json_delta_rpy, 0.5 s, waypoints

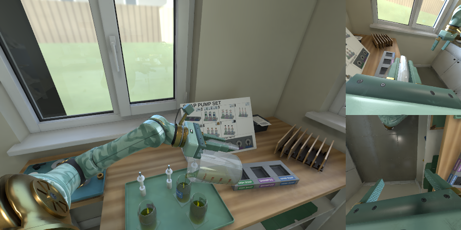R 521 -207 218, 0 0 -100, 35 94 0, 110. L 506 186 279, 68 -69 -25, -72 -70 -1, 22. Base. Head 43 28. Camera 156 62 565, 64 60 -48, 68 -73 0

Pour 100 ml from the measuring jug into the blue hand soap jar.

{"right": {"position": {"x": -0.2, "y": 0.1, "z": 0.3}}, "left": {"position": {"x": 10.0, "y": -9.8, "z": -9.2}, "rotation": {"roll": 4.1, "pitch": 4.4, "yaw": 0.2}, "grip": 0.00}, "base": {"forward": 0.2, "left": -0.1, "turn_left": 0.0}}
